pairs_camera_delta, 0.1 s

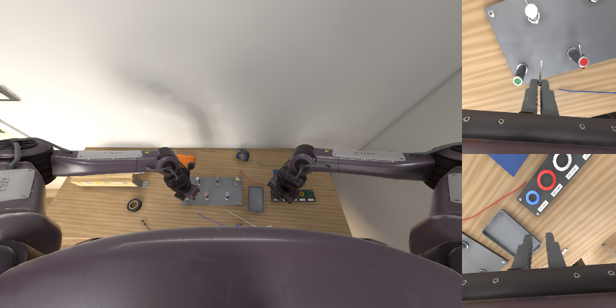R 202 185 679, 0 54 84, 71 60 -38, 19. L -190 194 710, 0 55 84, 92 33 -21, 4. Base. Head 0 57. Camera 786, 0 -54 -84

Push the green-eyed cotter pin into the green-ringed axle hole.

R: position x=+1 y=+0 z=+0 rotation rx=+0.0 ry=+0.0 rz=+0.0 | L: position x=+15 y=+11 z=+36 rotation rx=+0.3 ry=+0.1 rz=-0.1 grip=-4 | base forward=+0 left=+0 turn_left=+0.0
